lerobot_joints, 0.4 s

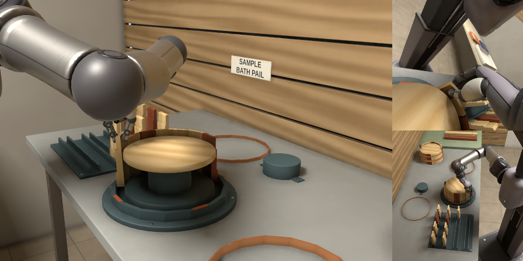R joints 121 113 55 132 -64 -92 -84, 233 -251 122, -4 3 -100, -32 95 4, 3, tips 12 31 105, 19 47 106, 5 47 106, -9 36 47. Torso joints 779. Base. Camera -395 -772 380, 84 46 -29, 48 -88 0
{"j1.pos": 120.9, "j2.pos": 113.1, "j3.pos": 55.0, "j4.pos": 131.8, "j5.pos": -63.5, "j6.pos": -91.9, "j7.pos": -84.2, "grip.pos": 4, "thumb_x.pos": 11.9, "thumb_y.pos": 30.8, "thumb_z.pos": 104.6, "index_x.pos": 19.3, "index_y.pos": 46.8, "index_z.pos": 105.8, "middle_x.pos": 5.3, "middle_y.pos": 47.1, "middle_z.pos": 105.8, "ring_x.pos": -9.1, "ring_y.pos": 36.4, "ring_z.pos": 47.2, "t1.pos": 779.0, "forward.pos": 0.0, "left.pos": 0.0, "turn_left.pos": 0.0}

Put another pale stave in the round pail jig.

{"j1.pos": 120.9, "j2.pos": 113.0, "j3.pos": 54.1, "j4.pos": 130.0, "j5.pos": -62.7, "j6.pos": -90.7, "j7.pos": -84.6, "grip.pos": 0, "thumb_x.pos": 14.3, "thumb_y.pos": 44.2, "thumb_z.pos": 100.2, "index_x.pos": 17.9, "index_y.pos": 38.9, "index_z.pos": 102.9, "middle_x.pos": 4.9, "middle_y.pos": 41.6, "middle_z.pos": 103.3, "ring_x.pos": -9.2, "ring_y.pos": 36.5, "ring_z.pos": 47.2, "t1.pos": 779.0, "forward.pos": -0.2, "left.pos": -0.1, "turn_left.pos": 0.0}
